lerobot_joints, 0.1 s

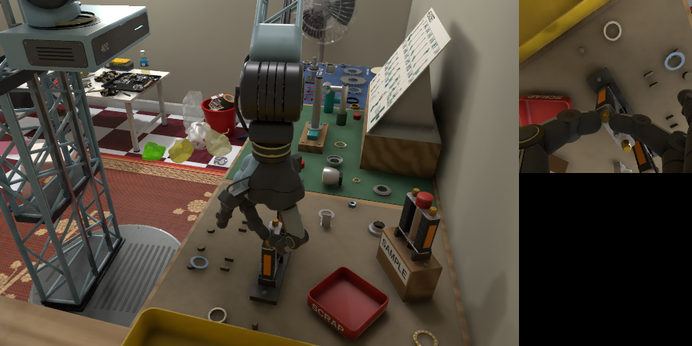R joints -5 73 -61 102 78 59 132, 591 -396 884, 0 0 -100, -75 67 0, 7, tips 0 -17 158, 30 100 174, 0 14 160, -30 104 173. Torso joints 620. Base. Camera 634 -916 1359, -10 84 -54, 99 12 0
{"j1.pos": -5.0, "j2.pos": 73.3, "j3.pos": -61.4, "j4.pos": 102.2, "j5.pos": 77.7, "j6.pos": 59.4, "j7.pos": 132.2, "grip.pos": 5, "thumb_x.pos": 0.0, "thumb_y.pos": -16.7, "thumb_z.pos": 158.1, "index_x.pos": 30.3, "index_y.pos": 99.6, "index_z.pos": 174.2, "middle_x.pos": 0.0, "middle_y.pos": 14.0, "middle_z.pos": 159.9, "ring_x.pos": -30.3, "ring_y.pos": 104.1, "ring_z.pos": 172.8, "t1.pos": 620.3, "forward.pos": 0.0, "left.pos": 0.0, "turn_left.pos": 0.0}

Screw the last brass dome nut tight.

{"j1.pos": -4.2, "j2.pos": 72.1, "j3.pos": -59.9, "j4.pos": 102.2, "j5.pos": 76.4, "j6.pos": 57.9, "j7.pos": 111.7, "grip.pos": 8, "thumb_x.pos": 0.0, "thumb_y.pos": -19.0, "thumb_z.pos": 158.1, "index_x.pos": 30.3, "index_y.pos": 99.1, "index_z.pos": 174.3, "middle_x.pos": 0.0, "middle_y.pos": 16.2, "middle_z.pos": 159.8, "ring_x.pos": -30.3, "ring_y.pos": 104.7, "ring_z.pos": 171.7, "t1.pos": 621.3, "forward.pos": 0.0, "left.pos": 0.0, "turn_left.pos": 0.0}
